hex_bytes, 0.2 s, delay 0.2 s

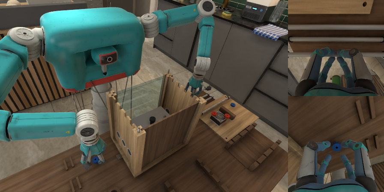R -155 635 330, 0 100 0, -77 0 64, 42, tips 0 -28 123, 27 0 123, 0 28 123, -27 0 123. L 337 628 751, 0 100 0, -19 0 -98, 12, tips 0 13 121, 13 0 121, 0 -12 121, -13 0 121. Base. Camera 650, 5 66 75, 100 -7 0

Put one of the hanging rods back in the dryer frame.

800800800800800800AA580080080080080080080080080080080080080D7F460C800800800FFA800800800800800800800800800800800800800800800
